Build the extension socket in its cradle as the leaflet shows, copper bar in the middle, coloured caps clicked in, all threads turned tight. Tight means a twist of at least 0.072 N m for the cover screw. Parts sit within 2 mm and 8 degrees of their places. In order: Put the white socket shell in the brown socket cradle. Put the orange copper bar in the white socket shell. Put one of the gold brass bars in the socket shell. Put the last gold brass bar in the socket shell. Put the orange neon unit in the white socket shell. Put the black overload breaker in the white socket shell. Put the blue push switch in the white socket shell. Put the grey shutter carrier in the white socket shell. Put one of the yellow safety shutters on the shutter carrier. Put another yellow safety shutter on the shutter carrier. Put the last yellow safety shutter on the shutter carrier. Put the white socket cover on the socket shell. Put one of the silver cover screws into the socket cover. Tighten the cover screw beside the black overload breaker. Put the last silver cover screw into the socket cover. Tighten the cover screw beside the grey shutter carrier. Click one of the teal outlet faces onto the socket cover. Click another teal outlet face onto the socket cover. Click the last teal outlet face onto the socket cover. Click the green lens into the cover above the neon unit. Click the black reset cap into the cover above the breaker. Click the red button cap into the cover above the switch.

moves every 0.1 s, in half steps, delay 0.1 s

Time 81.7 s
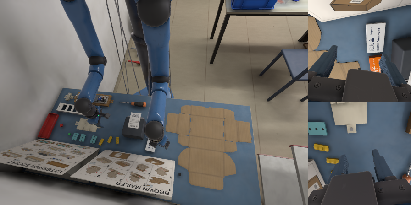C563 R401713322500600501504499600055e398664401 L483706292500600500413500550094e490669369

R563500417498492499500
R560502420498494499500
R551508433499494498500
R538516449500494500500
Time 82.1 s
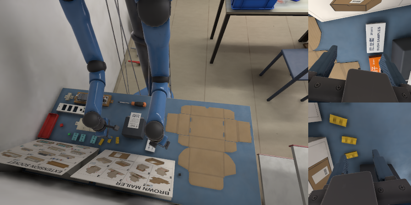C563 R414714305500600501499499600055e403656384 L483706292500600500413500550094e490669369

R523524469498494501500
R511522487498496499500
R503514497
R500504500
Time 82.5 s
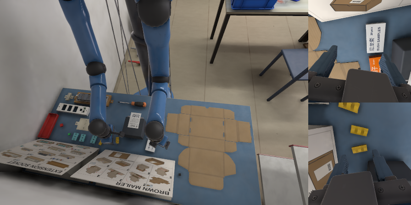C563 R417719301500600500496500600055e405653379 L483706292500600500413500550094e490669369

hold
hold
R500516500500498500496
R500532500500496500500
R500538500
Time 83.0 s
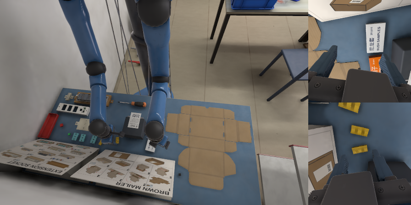C563 R417721301500600500495500600055e405653379 L483706292500600500413500550094e490669369

R500536500500498500500
R500528500
R500518500
R500508500
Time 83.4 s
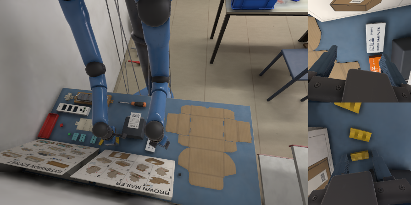C563 R417728300500600500493500600051e405652377 L483706292500600500413500550094e490669369

hold
hold
R500500500500500500495
hold
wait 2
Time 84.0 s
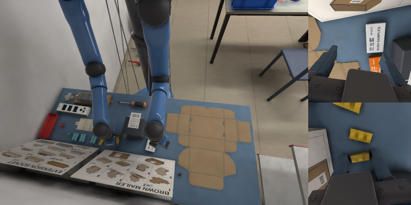C563 R417729300500600500493500600051e405652377 L483706292500600500413500550094e490669369

R501500502500500500495
hold
R500498500500500500495
hold
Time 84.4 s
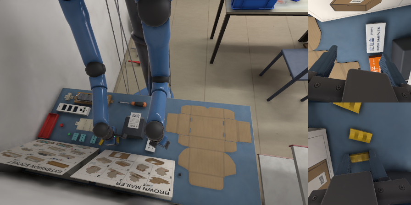C563 R417729301500600500493500600039e405652377 L483706292500600500413500550094e490669369

hold
hold
R499490502500500500495
R497474505
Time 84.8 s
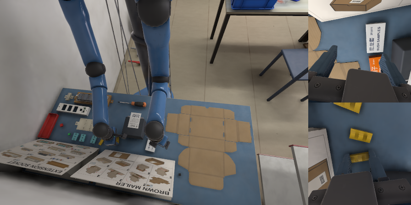C563 R417728300500600500493500600039e405652378 L483706292500600500413500550094e490669369

R490460517
R478450535500502500500
R465454557500506500500
R453464574501506502500
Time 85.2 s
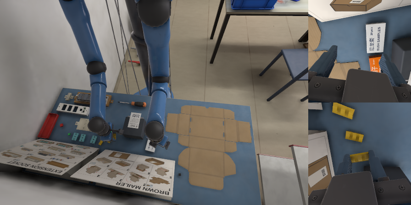C563 R413718307500600499495501600039e403658387 L483706292500600500413500550094e490669368

R444478587502506501500
R441492592502508499500
R443500591502508499500
R443500591502508501500
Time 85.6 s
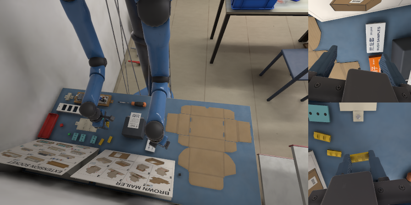C563 R401715327501600500501500600039e398666406 L483706292500600500413500550094e490669368

R443500591501508502500
R443502591500508500500
R443502591500508500500
R443500591502508501500
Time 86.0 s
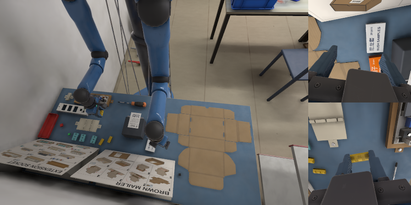C563 R388715346501600499507501600039e397669425 L483706292500600500413500550094e490669368

R443500589502508501500
R443500589501508502500
R447500582501508502500
R456500569501506502500
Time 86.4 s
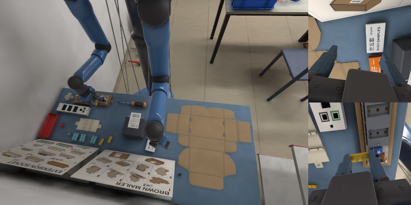C563 R376715366500600500513500599039e401669441 L483706292500600500413500550094e490669368

R468502552500506500500
R478506535502506499500
R486508518502504501500
hold
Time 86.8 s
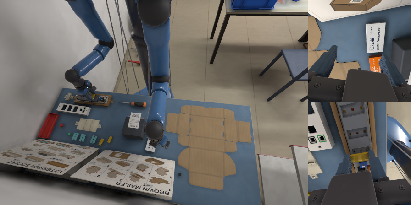C563 R370716374500600500517500599039e404668445 L483706292500600500413500550094e490669369

hold
hold
R501508502
R501518502
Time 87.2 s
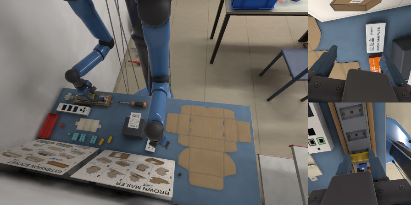C563 R370717374500600500517500599039e404668446 L483706292500600500413500550094e490669369

R500518500
R499514498
R500512500
R500508500
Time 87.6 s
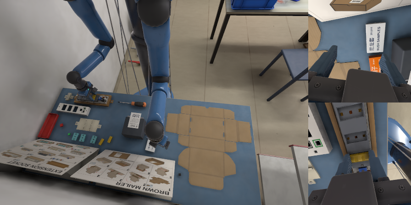C563 R370721374500600500517500599039e405668446 L483706292500600500413500550094e490669369

R500504500
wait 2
R500500500500500500510
R500500500500500500507
hold
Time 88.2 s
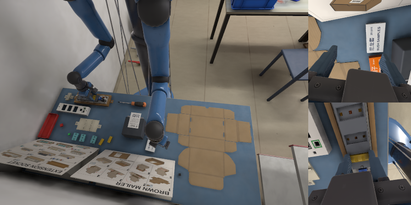C563 R370721374500600500517500599044e405668446 L483706292500600500413500550094e490669369

hold
hold
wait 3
R500482500500500500505
R501466498
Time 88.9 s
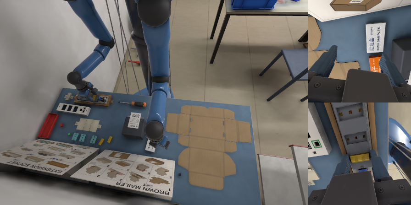C563 R370721374500600501517500599046e405668446 L483706292500600500413500550094e490669369

R508460483
R518464464
R529480437500502500500
R540494415499504498500
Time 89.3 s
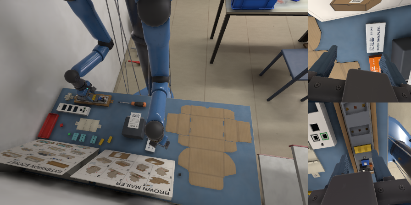C563 R373713369499600500517500599051e401669440 L483706292500600500413500550094e490669369

R545498410499506498500
R545498410500506500500
R544500408500506500500
R544500408498508499500
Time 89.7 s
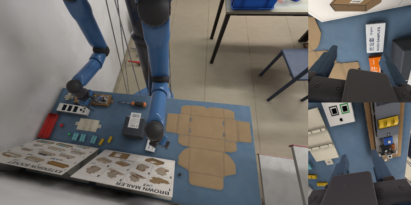C563 R383713349499600501521499598051e396669423 L483706292500600500413500550094e490669369

R544498408498508499500
R545498410500506500500
R545500410500506500500
R544500408498508499500
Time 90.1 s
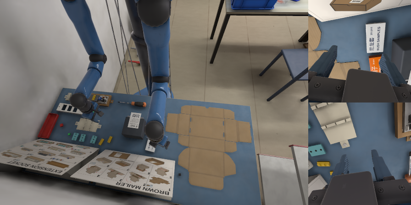C563 R393713329499600501526499596051e397666405 L483706292500600500413500550094e490669369

R544500408498508499500
R541500413500506500500
R537510426500506500500
R527520443498506499500
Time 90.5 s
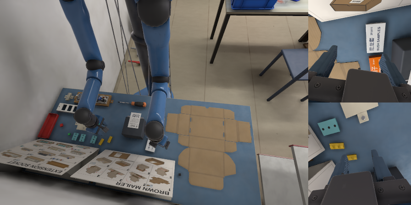C563 R402713309499600501532499595051e399658387 L483706292500600500413500550094e490669369

R516524467498506499500
R506522484498506501500
R503514495
hold
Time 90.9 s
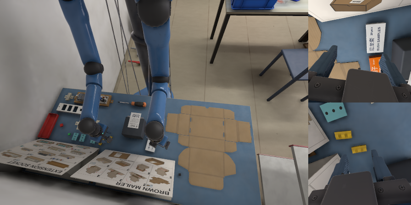C563 R405718302500600500536500593051e401655382 L483706292500600500413500550094e490669369

hold
hold
R500516500
R500532500
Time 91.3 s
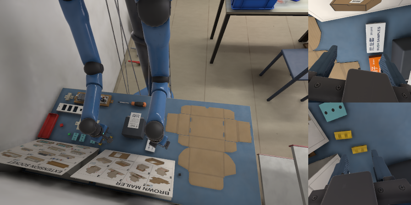C563 R406719302500600500536500593051e400655382 L483706292500600500413500550094e490669369

R500538500
R500536500
R500528500
R500518500
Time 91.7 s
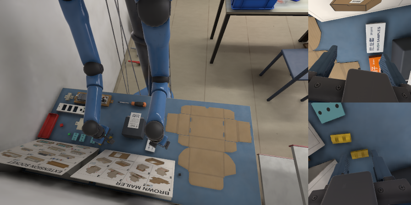C563 R405727302500600500536500593051e401654381 L483706292500600500413500550094e490669369

R500508500
hold
hold
R500500500499500498495
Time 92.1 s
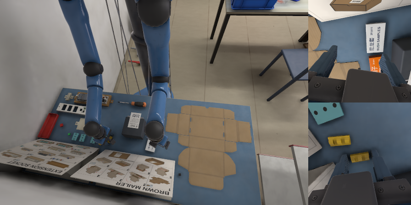C563 R405729302500600500536500593051e401654380 L483706292500600500413500550094e490669369

hold
hold
hold
R500498500500500500495
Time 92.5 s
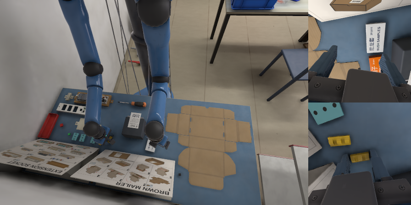C563 R405729302500600500536500593046e400654381 L483706292500600500413500550094e490669369

hold
R500498500500500500495
hold
hold
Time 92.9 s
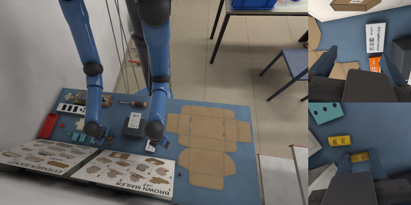C563 R405729302500600500536500593039e400654380 L483706292500600500413500550094e490669369

R501500502500500500495
R499490502
R497474505
R490460517500498500500
R479452537
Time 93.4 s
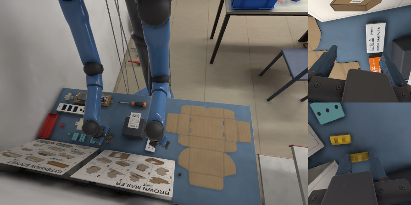C563 R405724304500600500535500594039e400656383 L483706292500600500413500550094e490669369

R465454557500496500500
R453464574502494501500
R446478586502494501500
R445492589502494499500
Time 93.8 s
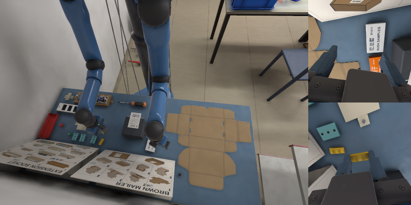C563 R395716319500600500532500595039e397663398 L483706292500600500413500550094e490669368

R443500591500494500500
R443500591501494502500
R443500591502494501500
R443502591502494499500
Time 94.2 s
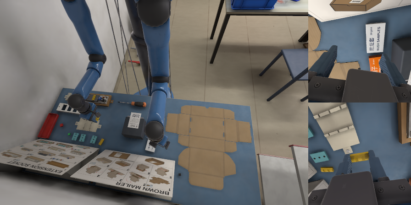C563 R383715338500600500527500596039e395668417 L483706292500600500413500550094e490669368

R445502591500494500500
R445500591501494502500
R445500589502494501500
R443500589502494501500
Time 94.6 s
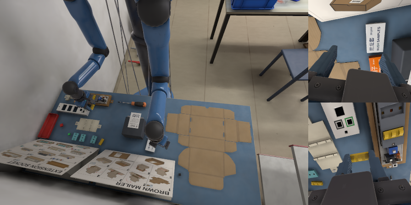C563 R371715358501600500523500597039e398669432 L483706292500600500413500550094e490669368

R449502582501494502500
R458502569500494500500
R466502552500494500500
R476506535502494501500
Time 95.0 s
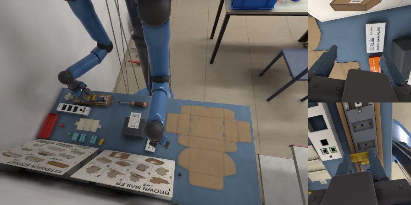C563 R361716373501600499518501598039e404669440 L483706292500600500413500550094e490669369

R487508520
hold
hold
hold
R500508500
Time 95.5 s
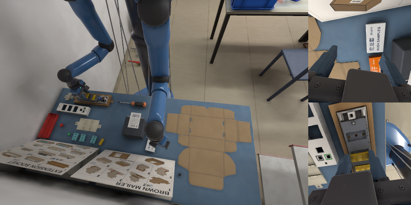C563 R359717376500600500517499599039e404668441 L483706292500600500413500550094e490669369

R500518500498500501500
R500518500
R500514500
R502512499
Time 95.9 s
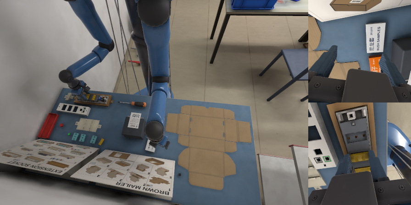C563 R359720376500600500517500599039e405668441 L483706292500600500413500550094e490669369

R502508499
R500506500
hold
hold
R498502501500500500510
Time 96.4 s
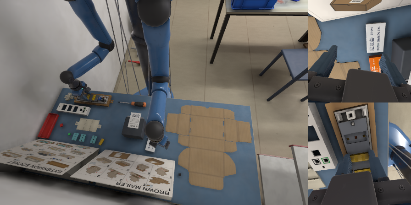C563 R360721376500600500517500599039e405668441 L483706292500600500413500550094e490669369

R498502501500500500507
hold
hold
hold
hold
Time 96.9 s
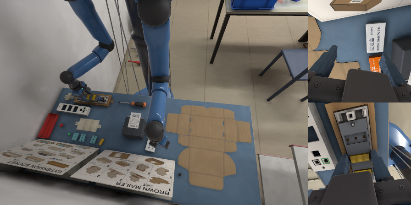C563 R359721376500600500517500599047e405668441 L483706292500600500413500550094e490669369

hold
hold
hold
hold
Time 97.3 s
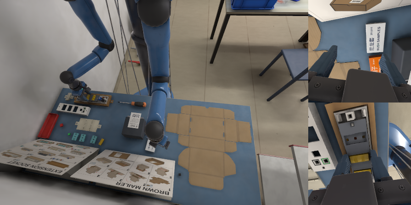C563 R359721376500600500517500599046e405668441 L483706292500600500413500550094e490669369

hold
R500482500
R502468501
R500476500
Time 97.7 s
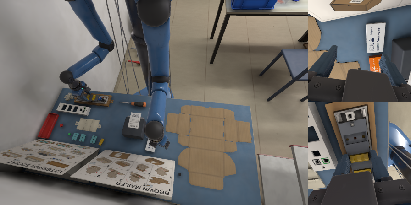C563 R359719376500600500517500599046e405668441 L483706292500600500413500550094e490669369

R500492500
hold
hold
R506496484500490500495
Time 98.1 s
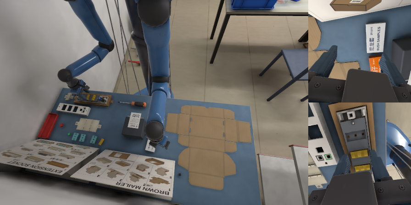C563 R359717376500600500517500599046e405668441 L483706292500600500413500550094e490669369

R514492465500478500500
R523494446500468500500
R531498430500462500495
R537498412500460500500
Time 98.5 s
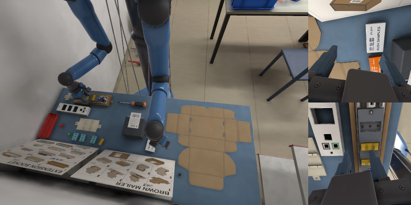C563 R364716365500600500494500600036e400669435 L483706292500600500413500550094e490669369

R539498403500460500494
R542500400499458498500
R542500400499458498500
R542498400498460499500
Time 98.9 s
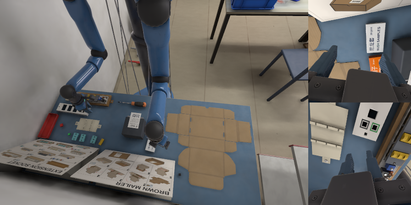C563 R373716343500600501464499593030e394669419 L483706292500600500413500550094e490669369

R542498400498460501500
R542498400498458501500
R542498400499458498500
R542498398499460498500
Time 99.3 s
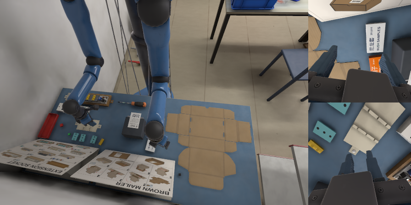C563 R383716321500600500437500577030e393664400 L483706292500600500413500550094e490669369

R541498403498460501500
R536500416498460501500
R528504433500460500500
R517510456499466498500
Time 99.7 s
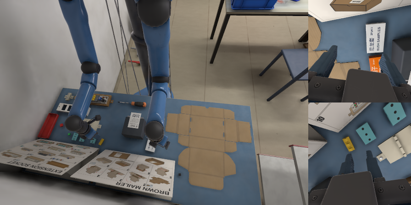C563 R391716302500600501416499554030e395655382 L483706292500600500413500550094e490669369

R510514477498474499500
R504510491498486501500
hold
hold
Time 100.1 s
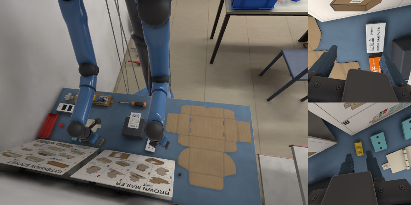C563 R392718299500600500410500544030e395653379 L483706292500600500413500550094e490669369

R500516500
R501532498
R501538498500498500500
R499538498
